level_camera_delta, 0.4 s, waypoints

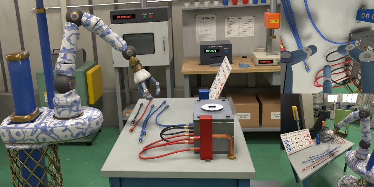R 27 509 1858, 40 91 -12, 68 -39 -62, 48, tips 0 -32 147, 27 16 146, -28 16 146. Base. Camera 1525, -2 26 97, 100 6 0

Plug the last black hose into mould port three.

R476499531481455518500i501500500m500500500
